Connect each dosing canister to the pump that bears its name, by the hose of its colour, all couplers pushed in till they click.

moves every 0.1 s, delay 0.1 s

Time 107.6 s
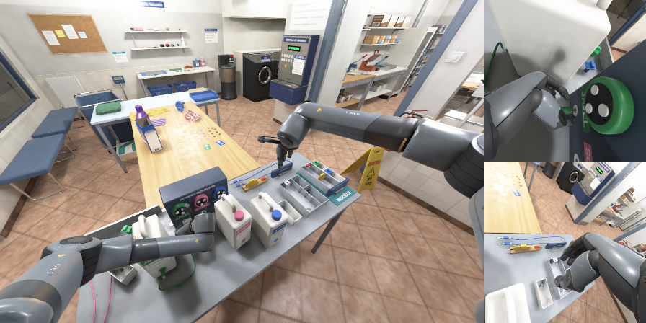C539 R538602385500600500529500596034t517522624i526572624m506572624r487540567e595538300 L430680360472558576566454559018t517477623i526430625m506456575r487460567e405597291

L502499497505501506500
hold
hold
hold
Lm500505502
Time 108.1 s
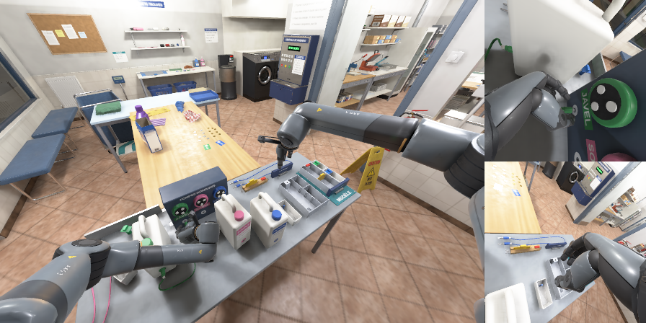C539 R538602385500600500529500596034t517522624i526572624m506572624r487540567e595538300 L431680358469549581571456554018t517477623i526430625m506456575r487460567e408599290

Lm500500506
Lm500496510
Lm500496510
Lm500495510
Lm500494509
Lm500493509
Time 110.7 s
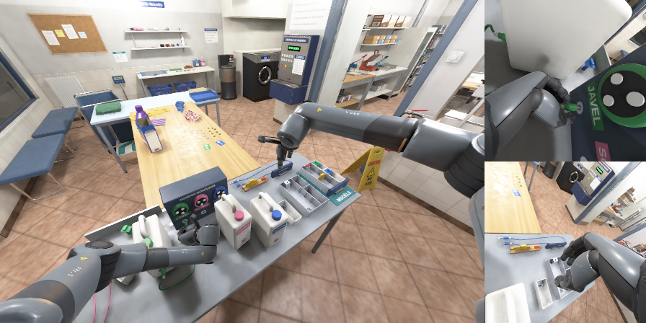C539 R538602385500600500529500596034t517522624i526572624m506572624r487540567e595538300 L430688360469549581572456554021t518470623i525437624m506428625r487460566e412603290

Lt503482497i499515494m500516494
Lt505474493i499515493m500514495
Lt505471491m500513494
Lt507465485m500514493
Lt507464485i499515494
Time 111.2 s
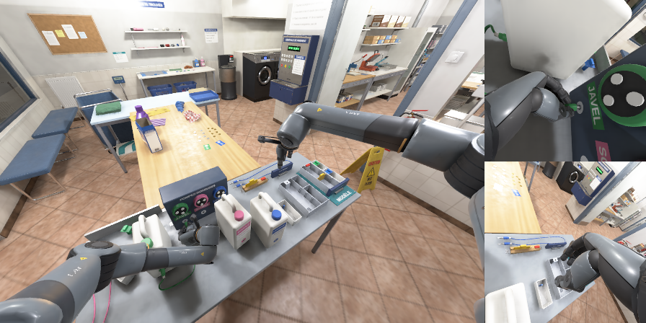C539 R538602385500600500529500596034t517522624i526572624m506572624r487540567e595538300 L430687360470549582572456553006t519465625i525441623m506443621r487460566e412603291

Lt507464484
hold
hold
L498499502
L498498504
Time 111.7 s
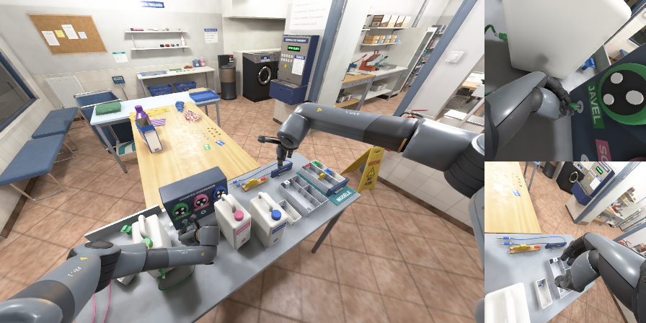C539 R538602385500600500529500596034t517522624i526572624m506572624r487540567e594538300 L431687360470549582572456553005t521463625i525440623m506443621r487460567e412603291

L497499505
L495499507
L494499509
L492499511t500492495
L491500513t501488492
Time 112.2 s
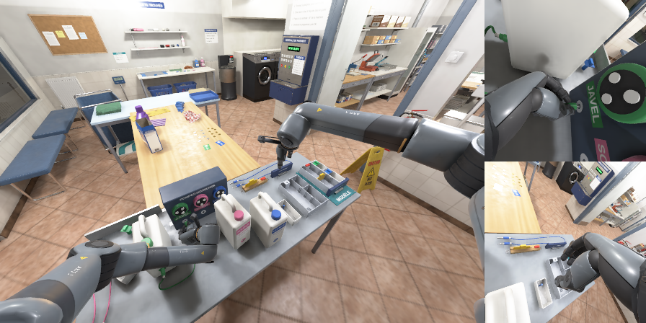C539 R537602385500600500529500596034t517522624i526572624m506572624r487540567e594539300 L430687361470550581572456554005t521463625i525439623m506443621r487460567e412602292

L490500515t501488491
L491498517t504477487
L491497518t505467483
L491498519t506467484
L490498520
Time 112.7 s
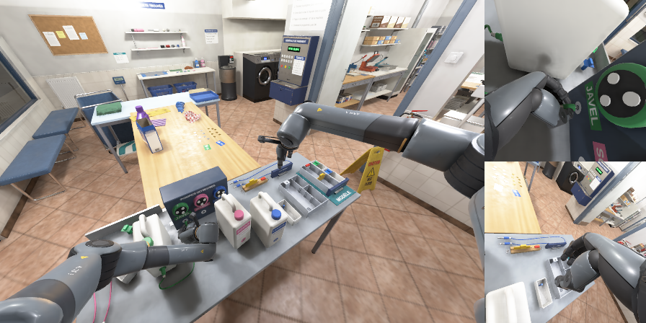C539 R538602385500600500529500596034t517522624i526572624m506572624r487540567e594539301 L429687363470550581572456554006t519466621i525442622m506445620r487460567e412602292

hold
L490499517
L494499511
L498499504
L499499502
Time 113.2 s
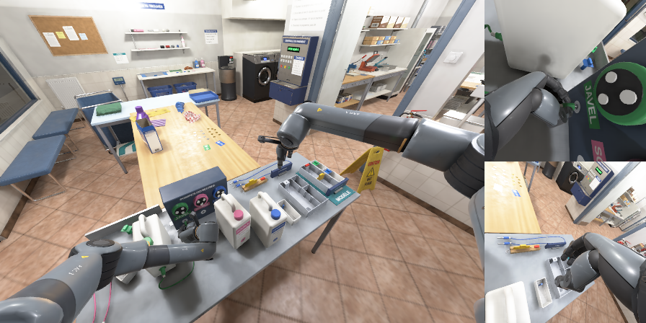C539 R537602385500600501529500596034t517522624i526572624m506572624r487540567e594539301 L429687363470550581572456554005t520463621i525440623m506443621r487460567e412602293

L499499501
L500499501
hold
hold
hold
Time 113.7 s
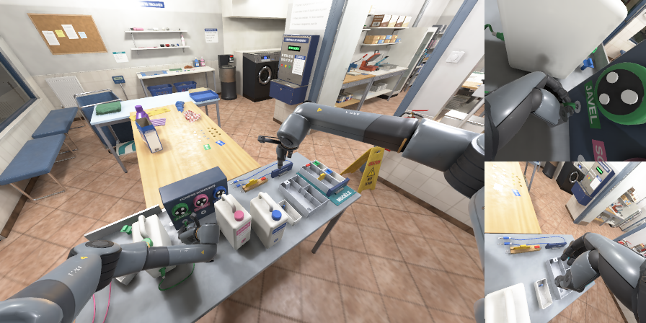C539 R538602385500600500529500596034t517522624i526572624m506572624r487540567e595538300 L430687361469549581572456554005t521463621i525439623m506444621r487460566e413602291

hold
hold
L498499502
L498499503
L497499504
L496499506
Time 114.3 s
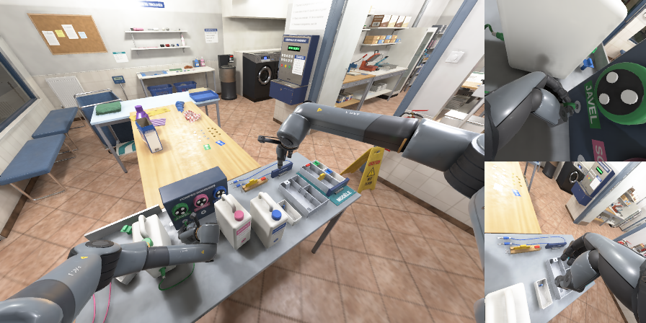C539 R538602385500600500529500596034t517522624i526572624m506572624r487540567e595538300 L430687361469549581572456554005t521462621i525439623m506444621r487460566e412602291

L494499509
L493499511
L492499512
L491499514
L490499516
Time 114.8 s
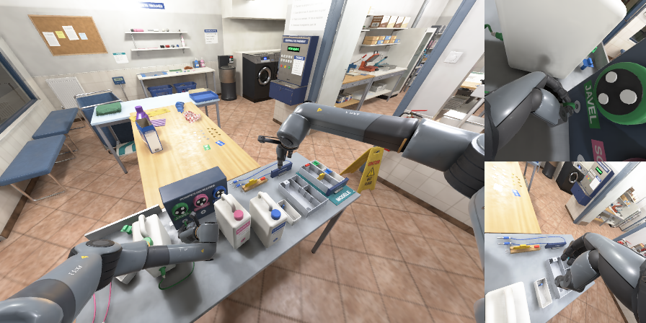C539 R537602385500600500529500596034t517522624i526572624m506572624r487540567e594539301 L429687363470550581572456554005t521462621i525439623m506443621r487460567e412602292

L489499518
R497502505 L487499520
L488499519
L490499515
L491499512
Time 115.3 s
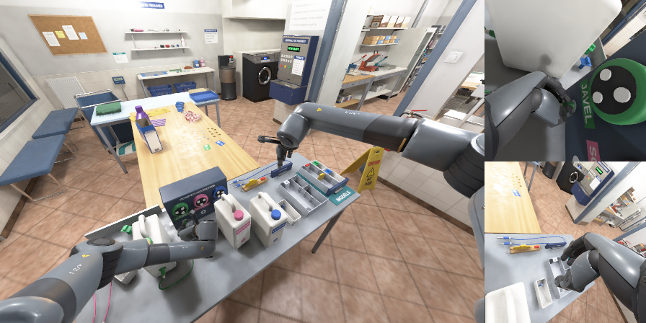C539 R537602385500600500529500596034t517522624i526572624m506572624r487540567e594539301 L428687365470550581572456554004t521462620i525439623m506443622r487460567e413602293

L495499506
R498502504 L499499500
L501499498
L501499497
L501499497
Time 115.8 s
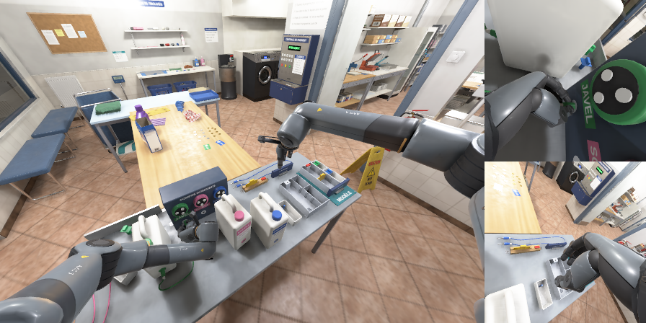C539 R538602384500600500529500596034t517522624i526572624m506572624r487540567e595538299 L429687363469549582572456554005t522462621i525439623m506443622r487460566e413602291

L501499497
hold
hold
Lt500491496i500501499m500497499
Lt496517500i501491499m500491499
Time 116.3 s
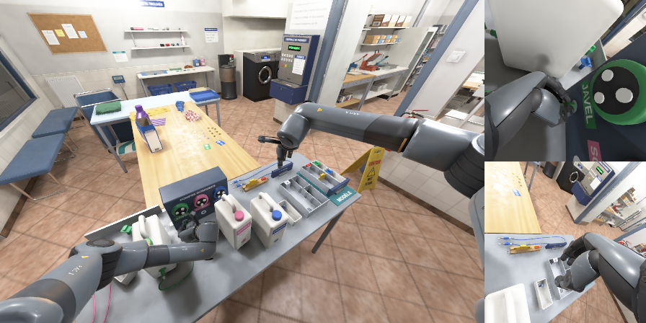C539 R538602385500600500529500596034t517522624i526572624m506572624r487540567e595538299 L429687363469549582572456554005t522462621i525438624m506443622r487460566e413602291

Lt495519500m500491499
Lt496517500i501491499m500491498
Lt498509501i501493500m500488500
Lt499501502i500497501m500493502
Lt500498503i500500502m500497504
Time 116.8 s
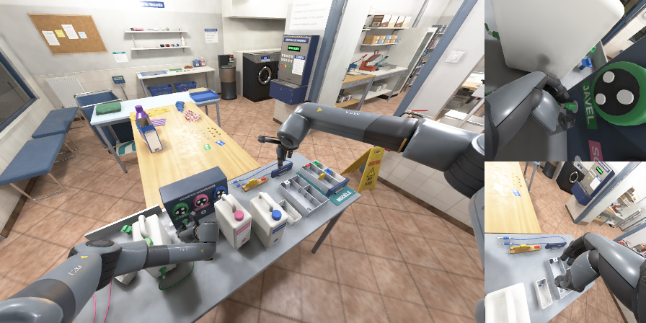C539 R538602385500600500529500596034t517522624i526572624m506572624r487540567e595538300 L429687363469549582572456554037t517480621i526426622m506428621r487460567e413602291

Li500502502m500501503
Lm500502502
hold
hold
Lt500501500
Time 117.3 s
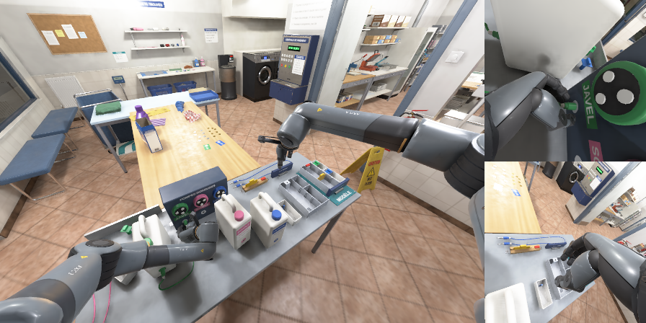C539 R538602385500600500529500596034t517522624i526572624m506572624r487540567e595538300 L429687363469549581572456554034t517478624i526428625m506428625r487460567e413602291

L500498500
L499492497
L497485495
L496482494
L497482495
L498489497
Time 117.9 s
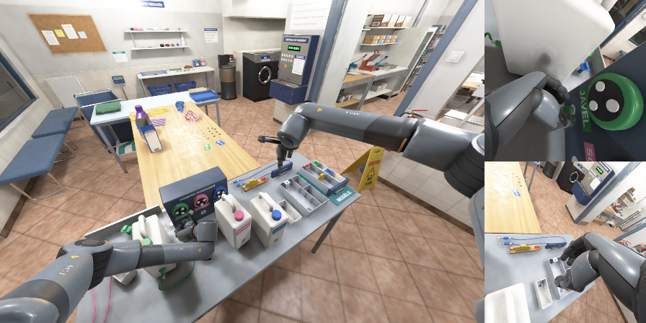C539 R538602385500600500529500596034t517522624i526572624m506572624r487540567e595538300 L428680360470549581572456554034t517479624i526428625m506428625r487460567e407599290

hold
hold
L501500500
L502499498500499500500t500497500i500502500m500516488
L506493490500497499500t500496500i500504500m500529457
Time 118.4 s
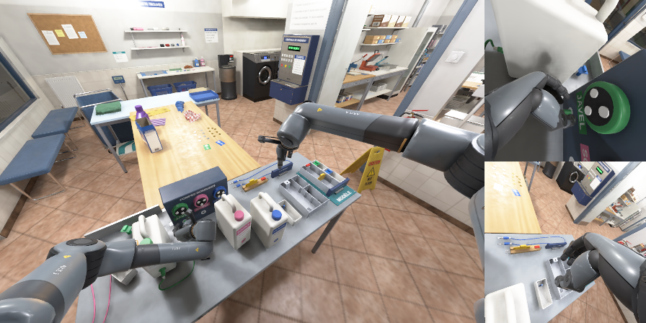C539 R538602385500600500529500596034t517522624i526572624m506572624r487540567e595538299 L428679360469549581572456554034t517479624i526428625m506429624r487460567e406598290

L512487480500493498500i500504500m500524453
L518481471501487496500t500495499i500504499
L522478465501481494500t501484496i499514496r500500498
L524475461501476492500t500497500i500503500r500499500
L524475458502472492500t500491498i499509498m500500497r500500498
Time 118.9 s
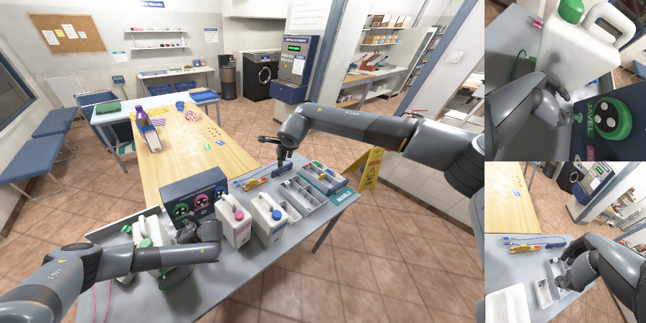C539 R538602385500600500529500596034t517522624i526572624m506572624r487540567e595538300 L436670346455552573554450568003t518467622i525439623m506456575r487460566e406601286

L520476458503470492500t499509502i501493502m500500499r500500501e500495507
L515479458503469492500e492477520
L508481460503469493500m500500501e488478513
L502485461503469493500e485486499
L495488460503469493500t500501500e479493485
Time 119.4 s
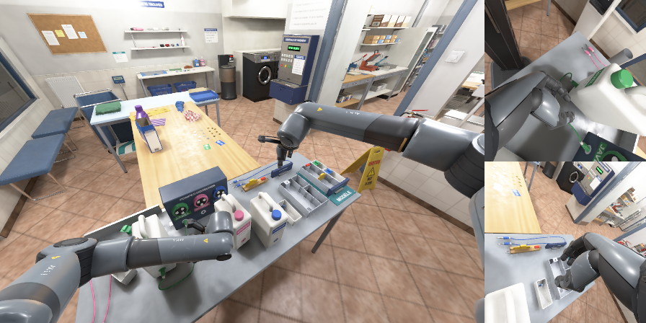C539 R538602385500600500529500596034t517522624i526572624m506572624r487540567e595538299 L443658324433557548508442581012t517474623i525434624m506456574r487460566e403596290

L487492459502469493500e473496473
L478496460502469492500
L470500462503469492500
L462504463502469493500
L456508465502469492500
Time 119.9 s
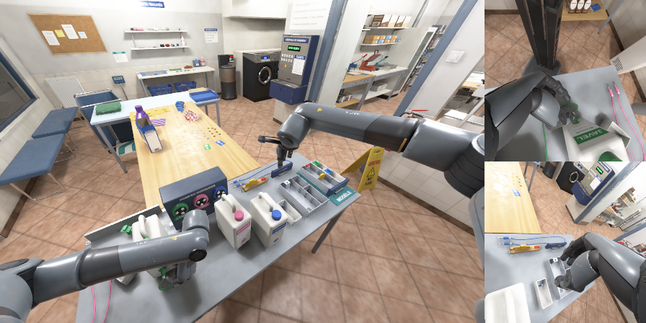C539 R538602385500600500529500596034t517522624i526572624m506572624r487540567e595538300 L434655301425566509455440566013t517474623i525433625m506456575r487460566e386591274

L451511467502471492500
L448513469501472493500
L446515472501471493500
L445517476501471492500
L446518481500471492500
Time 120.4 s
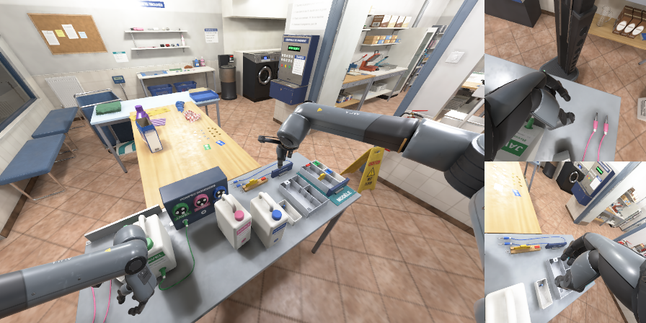C539 R538602385500600500529500596034t517522624i526572624m506572624r487540567e595538300 L405663281444576468417449524013t517474623i525433625m506456575r487460566e370557249

L448518485500471492500
L451517489499470492500
L456517492498470492500
L463517495498470491500
L467517498498471490500
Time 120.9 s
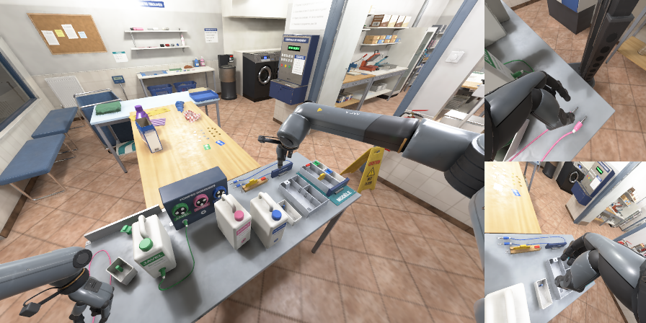C539 R538602385500600500529500596034t517522624i526572624m506572624r487540567e595538299 L381672274477581446410461479013t517474623i525433625m506456575r487460566e369553246

L471517501498472490500
L475518503498472491500
L480519504498475492500
L484519503498480492500
L490519502499486494500
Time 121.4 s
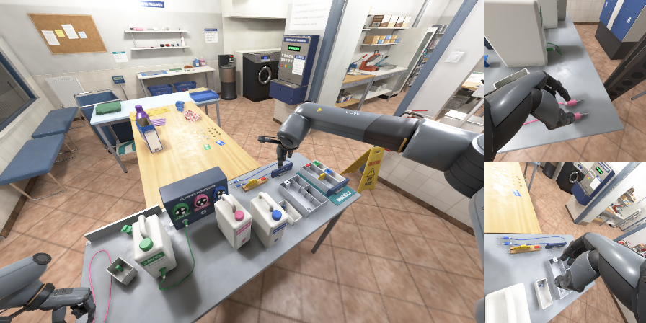C539 R538602385500600500529500596034t517522624i526572624m506572624r487540567e595538300 L367682275526578444429475434013t517474623i525433625m506456575r487460566e373577244

L494518502500490497500
L497512501
L499504500500499500500
hold
L500500500
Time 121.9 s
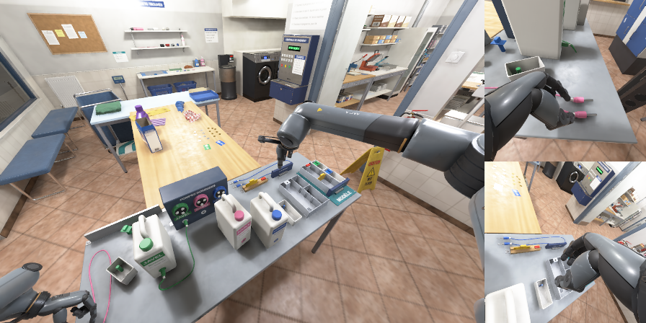C539 R538602385500600500529500596034t517522624i526572624m506572624r487540567e595538299 L365688275537576447437479426013t517474623i525433625m506456575r487460566e376585246

hold
hold
L503502494
L506505487
L507508484500499500500e499498493
L506511486
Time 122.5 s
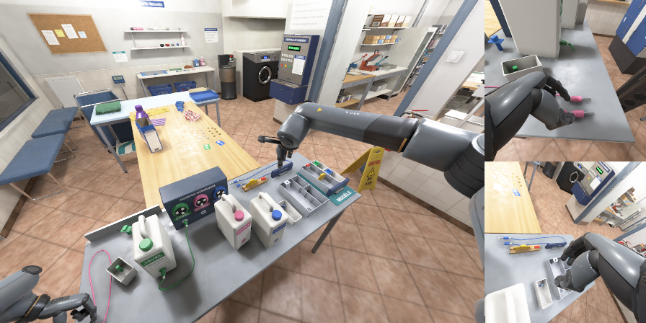C539 R538602385500600500529500596034t517522624i526572624m506572624r487540567e595538299 L366690273536577447437478426013t517474623i525433625m506456575r487460566e376584244

L504513490
L504513494
L502510497
L501508499
hold
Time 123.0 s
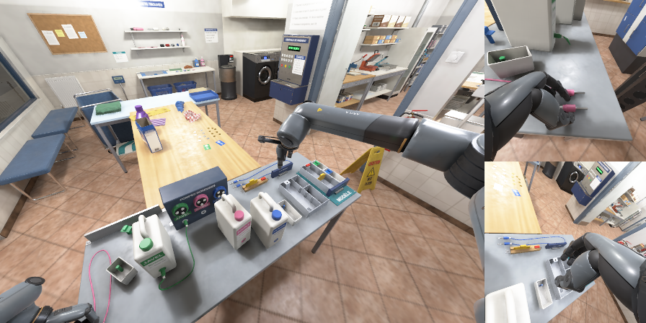C539 R538602385500600500529500596034t517522624i526572624m506572624r487540567e595538299 L369696268537576447437479425013t517474623i525433625m506456575r487460566e378588244

L501501499
hold
Li500499501
L500501499r500500501
L500503499
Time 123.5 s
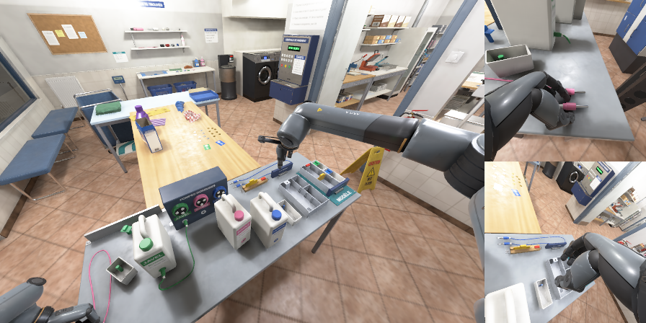C539 R538602385500600500529500596034t517522624i526572624m506572624r487540567e595538300 L368697268537577447437479425013t517474623i525434625m506456575r487460566e378589245

L500505499
L500505499i500498500
Li500497500
Li500496501
hold
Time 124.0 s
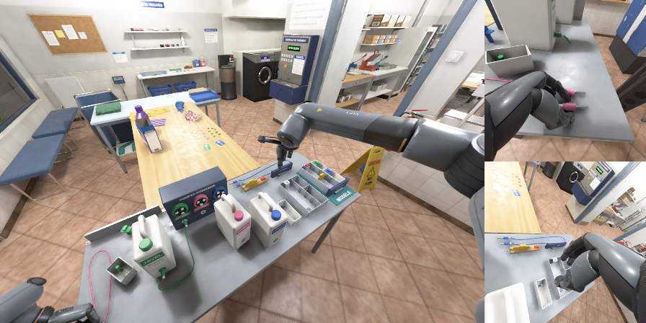C539 R538602385500600500529500596034t517522624i526572624m506572624r487540567e594539300 L368697268537577448437479425013t517474623i525435624m506456575r487460567e378590245

Lt500497500i500499501
Lt500495500i500503501
hold
Lt500496500i500504500
Lt500496500i500506500
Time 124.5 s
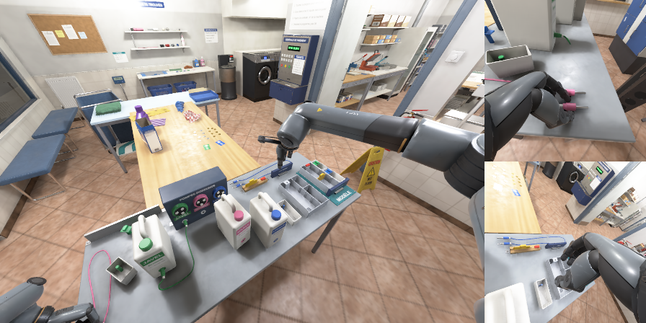C539 R538602385500600500529500596034t517522624i526572624m506572624r487540567e594538300 L368697268537577448437479425008t517470623i525437625m506456575r487460567e378590245

Lt500496500
Lt500496500i500503500
Lt500497499i499505498r500500499
Lt501492498i499509497m500500498r500500498
Lt501489497i499513496m500500497r500500497
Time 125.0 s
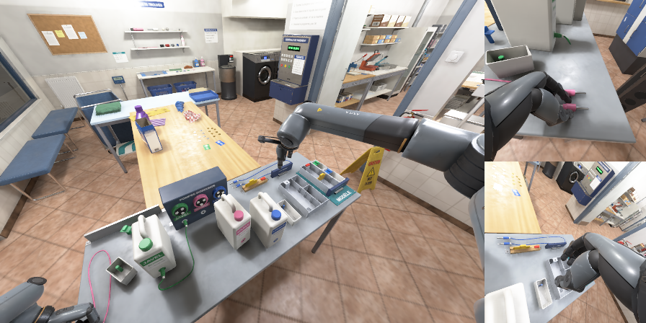C539 R538602385500600500529500596034t517522624i526572624m506572624r487540567e594538300 L368697269537577448437479425003t517468624i525440625m506456575r487460567e378590245

Lm500500497r500500497
L498502497m500500497r500500497
L498499497t502488497m500500497r500500497
L498495498m500500497r500500497
L499491499t502490497i499510496m500500497r500500497
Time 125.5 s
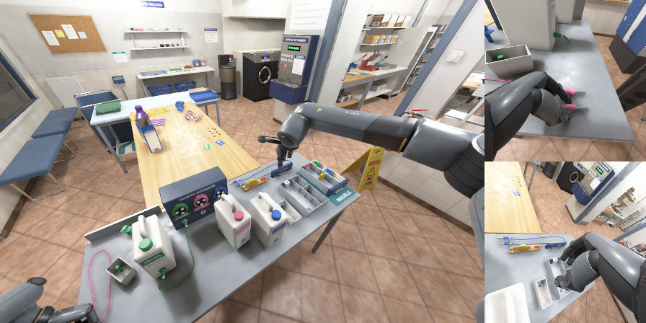C539 R538602385500600500529500596034t517522624i526572624m506572624r487540567e595538299 L368697268537577447437479425002t516467624i524442625m506456570r487460562e378588244

L501487500t502493498i500507498m500500497r500500497
L501485500t502494498i500506498m500500497r500499498
L501485500m500500499
L500486499t502494499r500499500
L499491500m500500501
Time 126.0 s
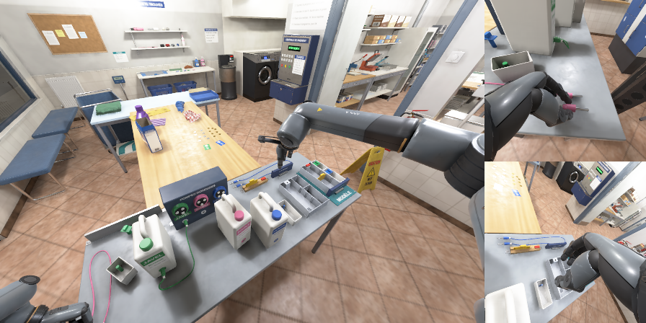C539 R538602385500600500529500596034t517522624i526572624m506572624r487540567e595538299 L369689268536577447437478425003t516468624i524442625m506456566r487459559e374580240

hold
hold
hold
L500489501499501501500t501492498i499507498m500500501r500500501
L500477503498502502500t501489497i499510497m500500499r500500499e491472501
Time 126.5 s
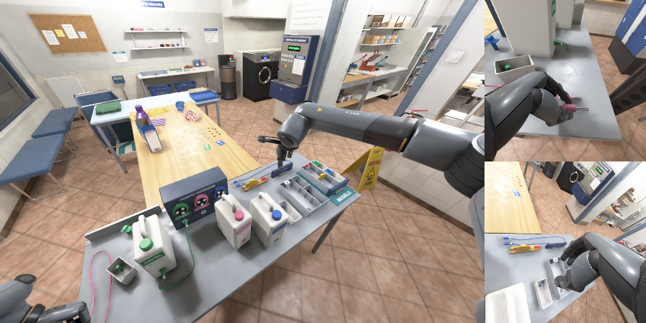C539 R538602385500600500529500596034t517522624i526572624m506572624r487540567e595538299 L369688268537577447437478425003t516468624i524442625m506456567r487458559e374580240

L500467506497504504500t502488497i499510496m500499498r500499498
L501460510495506505500t503487496i499513495
L502453514494507507500t504485495i499514494m500499498
L503449516494509508500t504483494i499516493r500500499
L505448517494511508500t504481494i498518492
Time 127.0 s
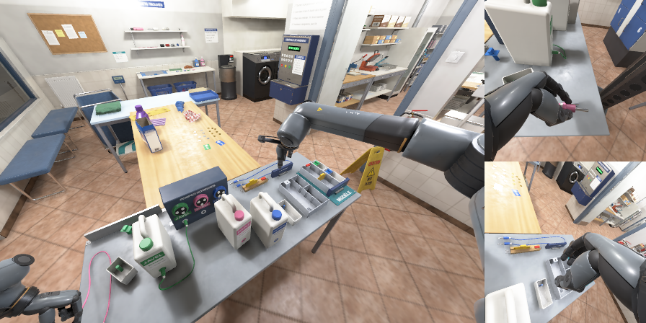C539 R538602385500600500529500596034t517522624i526572624m506572624r487540567e595538300 L369666273522575438433466434002t515467623i524443625m506455565r486457557e370551245

L507448517495511507500t504479493i498520491m500500499
L508448516496511506500t505478493
L510448515497511505500i498520491
L512448514499511503500t507479493
L513448514500511502500
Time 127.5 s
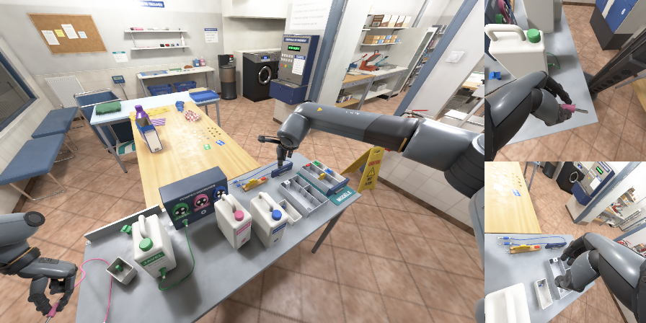C539 R538602385500600500529500596034t517522624i526572624m506572624r487540567e595538299 L372637281498572431426453453000t513466623i524443625m506455563r486458557e379522257

L515448513500510500500e521464500
L517448512501510498500e515473487
L518449510502510496500e511479479
L519450509502510495500e508486476
L521451510503510494500e503493474
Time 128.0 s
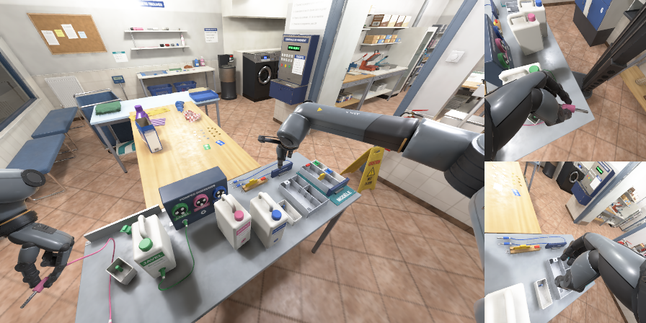C539 R538602385500600500529500596034t517522624i526572624m506572624r487540567e595539299 L381609288486574435417455467000t513466623i524443625m506455563r486458557e387506250

L524451510503510493500e499499474
L526451510503511492500e496505476
L527453510503511492500t508479492i498521490e492511480
L528454510503511491500e489515485
L530455511503511491500e490513493
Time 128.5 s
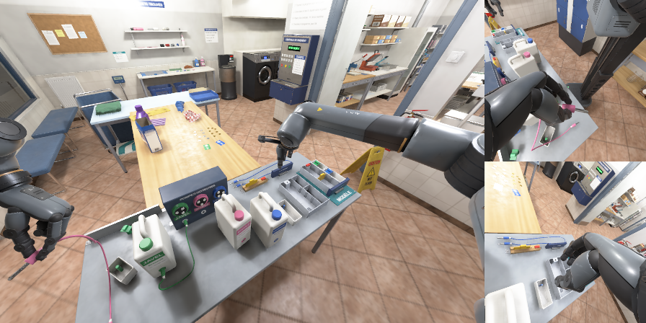C539 R538602385500600500529500596034t517522624i526572624m506572624r487540567e595538299 L393585293484580442408467480000t513466623i524443625m506455563r486458557e387507239

L532457511504511491500
L535460512504512492500
L540463513506513494500
L543468514507512495500
L546475515509512497500
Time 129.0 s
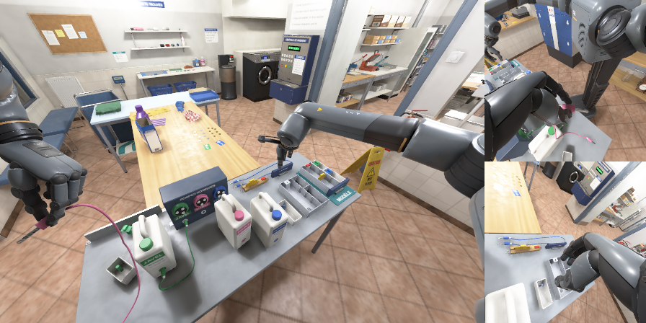C539 R538602385500600500529500596034t517522624i526572624m506572624r487540567e595538299 L414561300483588455402482502001t514466623i524443625m506455563r486458557e381515242

L548483516511512500500
L549492518513512502500
L550499519514511503500
L547504518514508503500
L542506516513507503500t508479492
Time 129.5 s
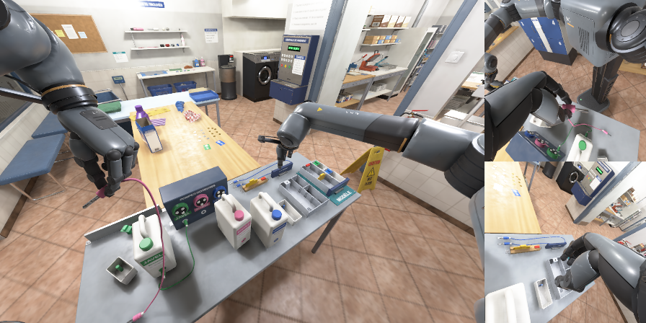C539 R538602385500600500529500596034t517522624i526572624m506572624r487540567e595538300 L438555309474594478404478519001t514466623i524443625m506455563r486458557e375531263

L534507513510506503500
L525506509507504502500
L513504504504502500500
L504502501t508481494i498518492
Lt508488497i499512496r500499499
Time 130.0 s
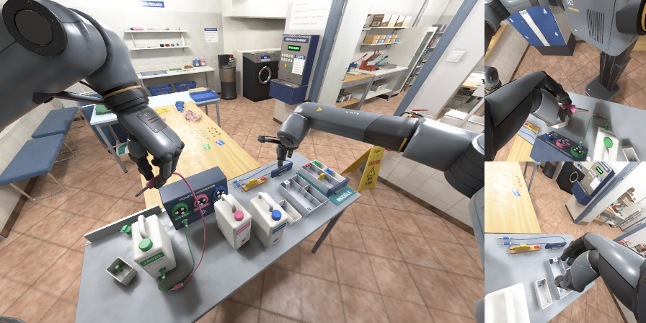C539 R538602385500600500529500596034t517522624i526572624m506572624r487540567e594538299 L454558315469595496407470523001t514466623i524443625m506455563r486458557e379540282

Lt507490497i499510496
Lt505489497
hold
Lt502489497
hold
